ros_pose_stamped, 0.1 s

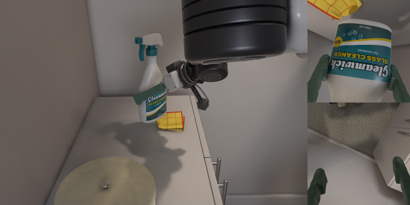R 431 52 1172, 0 0 -100, 0 100 0, 124. L 655 475 944, 80 16 -57, -19 98 1, 105. Camera 40 877 1298, 74 -49 -47, -56 -82 -3
right_pose: {position: {x: 0.4311, y: 0.0519, z: 1.1720}, orientation: {x: 0.000, y: 1.000, z: -0.001, w: 0.001}}
right_gripper: {position: 0.1240}
left_pose: {position: {x: 0.6546, y: 0.4753, z: 0.9440}, orientation: {x: -0.083, y: 0.883, z: 0.048, w: 0.460}}
left_gripper: {position: 0.1055}

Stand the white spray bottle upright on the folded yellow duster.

right_pose: {position: {x: 0.4306, y: 0.0514, z: 1.1722}, orientation: {x: 0.000, y: 1.000, z: 0.000, w: 0.001}}
left_pose: {position: {x: 0.6585, y: 0.4256, z: 0.9431}, orientation: {x: -0.042, y: 0.887, z: 0.023, w: 0.459}}
left_gripper: {position: 0.0965}
